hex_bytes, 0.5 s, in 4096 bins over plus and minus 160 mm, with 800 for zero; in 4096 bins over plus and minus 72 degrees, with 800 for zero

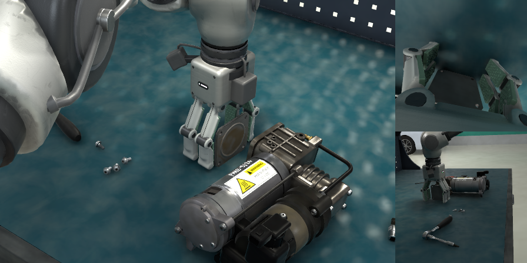R 48 557 709, 1 100 -1, 67 0 74, 81. Camera 576, 2 61 80, 100 -3 0

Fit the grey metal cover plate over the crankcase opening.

7AF80C50E80280081C470
